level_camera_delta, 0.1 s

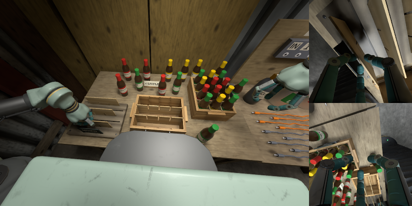R 426 317 233, 0 100 0, -76 1 -65, 41, tips 0 -29 146, 24 14 146, -25 15 146. L -360 529 241, -1 100 1, 8 -1 100, 22, tips 0 19 146, 16 -10 146, -16 -9 146. Base. Camera 628, 0 82 57, 100 0 0

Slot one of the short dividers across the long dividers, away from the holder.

R500500500500500500501t500500501i500500500m499500500 L500500500500500500494t500495500i496502500m504502500 B500500500
